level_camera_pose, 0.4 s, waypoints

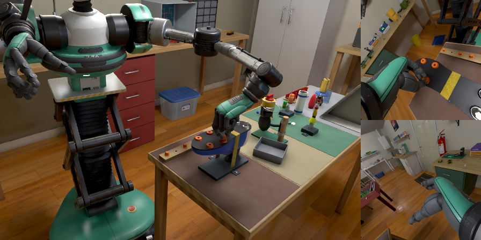R -254 205 557, 81 54 -25, -26 -6 -96, 96, tips 15 -12 123, 21 106 124, 4 106 125, -13 107 122, -28 104 102. L 161 438 763, -1 100 0, 98 1 19, 5, tips 16 -36 124, 24 -55 125, 7 -56 126, -10 -41 64, -21 -39 58. Base. Camera 614, 2 46 89, 100 -5 0
R436551389581554475474494404096t500500500i500500500m500500500r500500500l500500500 L540609441499600500598501519005t500500500i500500500m500500500r500500500l500500500 B500500500

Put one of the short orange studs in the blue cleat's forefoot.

R437551389 L540610441499600501567500574021t500508500i500490500m500488499r500500501l500500501
